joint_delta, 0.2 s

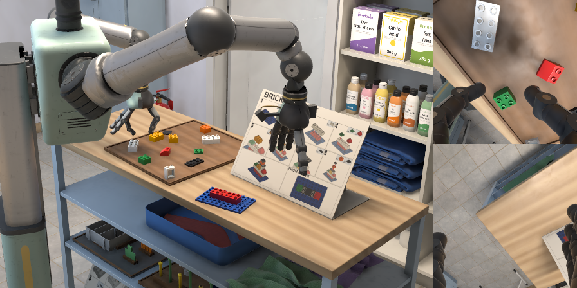R joints 131 40 -133 98 -72 28 51, 549 -301 1143, 0 0 -100, 0 100 0, 126, tips 0 -75 145, 23 74 147, 0 74 147, -23 74 147. L joints 109 95 -123 134 -80 -11 -62, 298 418 961, 1 -1 -100, 99 -17 1, 42, tips 0 31 145, 23 -101 131, 0 -29 147, -23 -98 133. Torso joints 824. Base. Camera -65 -1720 1835, 26 88 -39, 96 -28 1

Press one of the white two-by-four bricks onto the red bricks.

R501498500498499502499500 L363564626469512502347500t500500500i500498498m500500500r500494494 T498 B500500500
